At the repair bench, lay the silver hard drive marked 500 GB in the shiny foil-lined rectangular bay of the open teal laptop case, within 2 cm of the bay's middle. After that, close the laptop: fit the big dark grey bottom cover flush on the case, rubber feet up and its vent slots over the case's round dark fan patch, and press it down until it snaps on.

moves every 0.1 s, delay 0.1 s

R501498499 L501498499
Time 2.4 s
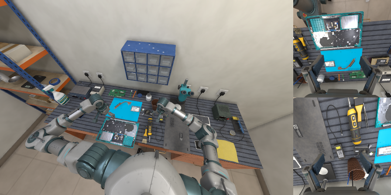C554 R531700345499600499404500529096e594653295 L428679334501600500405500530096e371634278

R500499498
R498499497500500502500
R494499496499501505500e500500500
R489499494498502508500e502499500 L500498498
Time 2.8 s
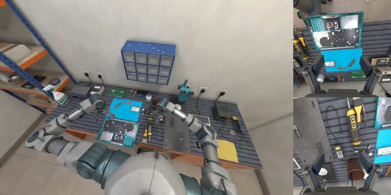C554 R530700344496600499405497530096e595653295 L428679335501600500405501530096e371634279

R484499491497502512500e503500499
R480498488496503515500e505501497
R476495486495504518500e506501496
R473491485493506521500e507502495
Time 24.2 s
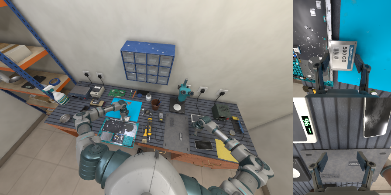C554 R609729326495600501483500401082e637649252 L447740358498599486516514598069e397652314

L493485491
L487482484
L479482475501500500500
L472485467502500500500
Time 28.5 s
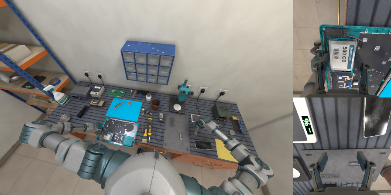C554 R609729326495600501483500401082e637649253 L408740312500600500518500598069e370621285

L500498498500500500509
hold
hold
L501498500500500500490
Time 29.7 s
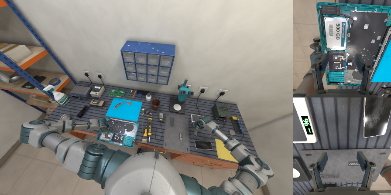C554 R610729326495600501483500401082e637649253 L428725317500600500518500598072e372623287

R501500499 L559492510500500499500
R500500498 L561496511500500499495
R500500498500501500500 L562498511
L561498510500500499494e538543534
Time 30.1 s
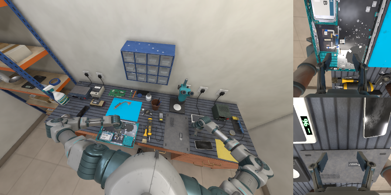C554 R610729326495600501483500401082e637649253 L454724322501600500518500598061e382643300

R501500499 L561498510e543539533
R501500498 L561498511500501499495
R500500498 L561498510
R500500498 L560497510500500499494
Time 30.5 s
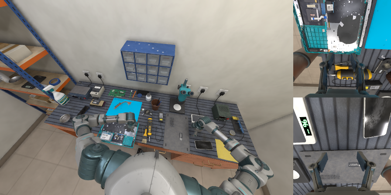C554 R610730325495600501483500402082e637649252 L481723327502600499518501598049e402659313

L561497510
R500500498 L561498511501500498494
L560498510
L559498510501500499496
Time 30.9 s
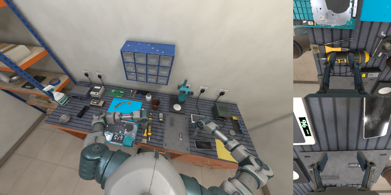C554 R609730325495600501483500402082e637650252 L507723333503600499518500598036e426667322

R500499499500501500500 L557500510500500499500
R499500499 L554502510500500498500
R499500498 L549506509
L542510508
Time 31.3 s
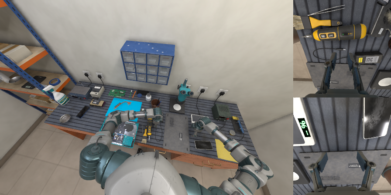C554 R609731325495600501482500402082e636650252 L531725337504600498518501598032e449669325

R499499499 L533511507
L524512505501500499497
L515509503
L508506502
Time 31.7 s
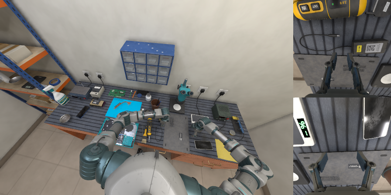C554 R609731325495600501482500402082e636650252 L543730340504600499518501598029e462670324

hold
L499500500
R499498499
hold
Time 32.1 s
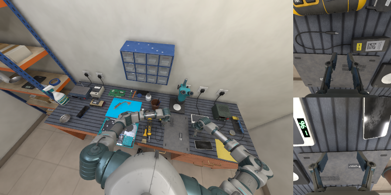C554 R609731325495600501482500402082e636650252 L544731340505600499518500598029e463670324

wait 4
L498498500
L497499500
hold
hold
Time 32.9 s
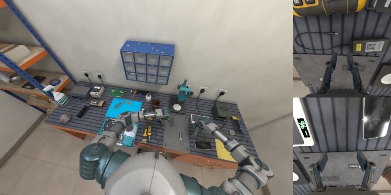C554 R609731325495600501482500402082e636650252 L543731340505600499518500598029e462670324

L499498499
R498500499 L500500498
R498504499 L502503497
R498508499500500501500 L503507496
R498510500 L503509496500500499500
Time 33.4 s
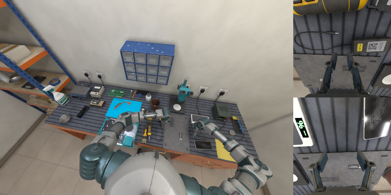C554 R609734325494600501482500402082e636651252 L544733340505600499518500598029e464671323

R498512500 L503511497
R498514499 L501512499
R499513499 L499511499
R499510499 L499509499
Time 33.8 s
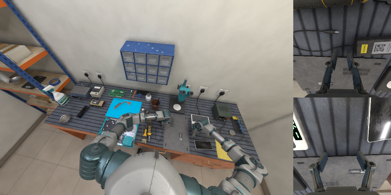C554 R608740325494600501482500402082e634654253 L545738339505600499518500598029e465673321

R499506499 L499506499
R498504499 L499504499
R498503500 L498503500
R499502500 L499502500
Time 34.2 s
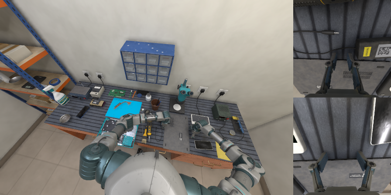C554 R608743325494600501482500402082e633655254 L545741339505600499518500598029e465673321

L499502500
hold
hold
L499501500
hold
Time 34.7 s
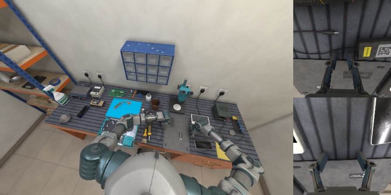C553 R609743325494600501482500402083e633655255 L546741340505600499518500598029e466673321

hold
R498501499
R495499500 L501499499
R492498501 L504498498
R491498501 L506498498
R491498501 L507498497
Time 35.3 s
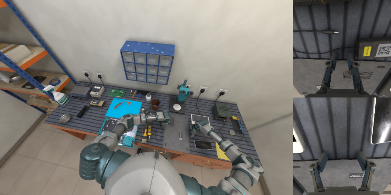C554 R608743325495600500482500402082e633655254 L546741339504600499518500598029e467673321

R490498502 L508498497
R489498502
R489497502 L508497497
R489495502 L508495497
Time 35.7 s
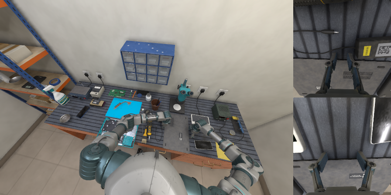C554 R608743325496600500482499402082e632656255 L546741339503600499519500598029e467673321

R489489502 L508489496
R489483501 L508483496
R488478500501501502500 L508477496500501497500
R487475497501503502500 L508473497499503497500
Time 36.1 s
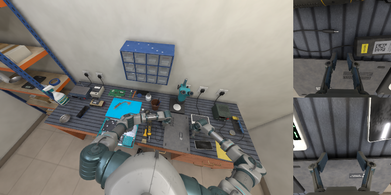C554 R608737324497600500481500402082e634653253 L546736339502600500520500598029e467672322

R487474493501506502500 L510472499499506496500
R485475488501509503500 L511473501499509496500
R483478483501512503500 L513476502499512497500
R481481480501514503500 L514479502499514497500
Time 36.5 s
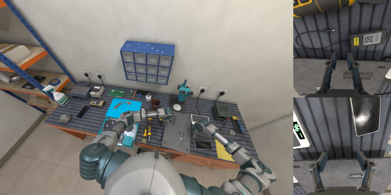C554 R606728318497600501468500405082e638649247 L547727342502600499533500595029e467667325

R481483481501514503500 L514482500498514496500
R481485486501511503500 L514485499498512496500
R484489492501508503500 L513488497499508497500
R486492496501505503500 L511491495499505497500
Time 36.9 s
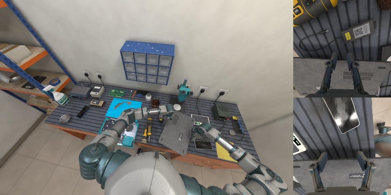C554 R603724311497600502451500413082e640647241 L549722344502600499549500587029e470663327

R488494500
L508495493
L508496493498500496500
hold
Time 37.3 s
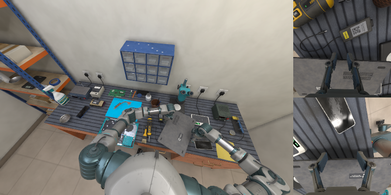C554 R603723310497600502449500414082e641647240 L550722345502600499551500586029e470663327

hold
B499501500
B496506499
B490516498
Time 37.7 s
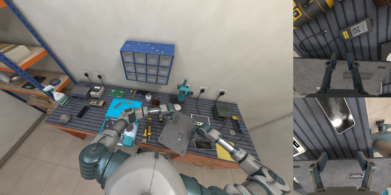C554 R602723309497600501449500414082e639647240 L549722345501600498551501586029e469663327

L505495492 B484527497
B478536495
B473544494
B469550494
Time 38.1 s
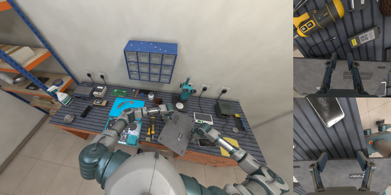C553 R599723310497600501449500414082e636647242 L546722345501600499551501586029e464663328

B467553493
R489496504 B466553493
B466552493
B468550493
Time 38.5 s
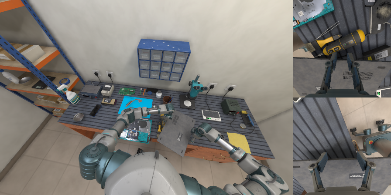C554 R602723310497600501449500414082e641647241 L549722345502600498551500586029e470663328

B471546494
B475539495
B481530496
B487521497
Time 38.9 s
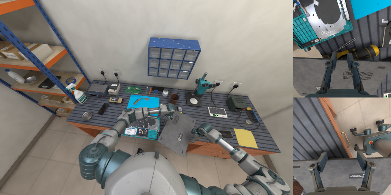C554 R604722309498600501449500414082e644647240 L551721345502600499551500586029e474663327

B493511499
hold
hold
hold
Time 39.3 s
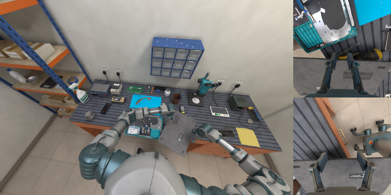C554 R604723309497600501449500414082e643647239 L551722344502600498551500586029e473662327

hold
hold
hold
hold
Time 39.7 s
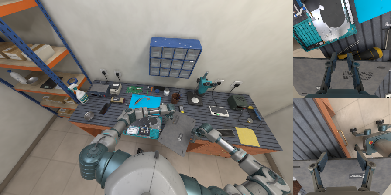C554 R602723310497600502449500414082e640647240 L549722345502600499551500586029e470663328

hold
hold
hold
R490496504 L508496493
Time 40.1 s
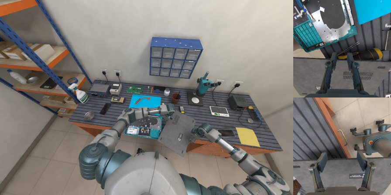C554 R603723309497600501449500414082e641647240 L550722345502600498551500586029e470663327

R485496504502501502500 L504496495499501497500
R477496504502503502500 L499496498498503497500
R467496503502505502500 L492496502498506497500
R457496503502508502500 L485496506498509497500
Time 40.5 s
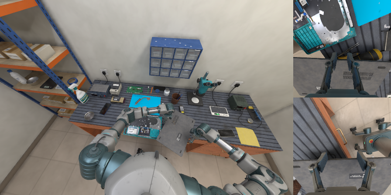C554 R597723309498600502444500417082e639649242 L546721347501600499556501583029e467662329

R449496503502511502500 L481496509498512497500
R443496503502512503500 L479497511498513497500
R441496502502514503500 L479498510497514497500
R442496502502514503500 L482498509497515497500
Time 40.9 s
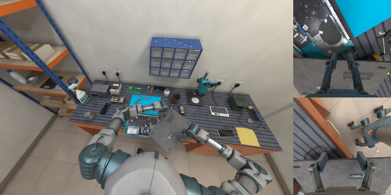C554 R577723307498600502429500429082e634657250 L534721354501600498571501571029e458660331

R443496503502514502500 L484498508497516497500
R443497504503515502500 L485498507498516497500
R444497505503515503500e470521527 L486499506498515498500
R445497506503514503500 L487501504497515498500
